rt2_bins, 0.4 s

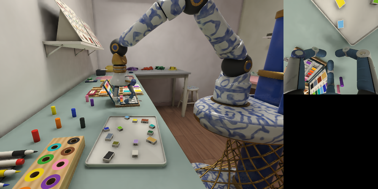R 576 -21 52, 0 0 -100, 98 22 0, 26, tips 0 -21 132, 18 10 133, -18 10 133. Base. Camera 503 592 277, -4 -96 -29, -100 4 0

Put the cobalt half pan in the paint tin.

0 143 202 123 128 128 159 208 128 128 128 128 128 128 128 128 128 128 128 128
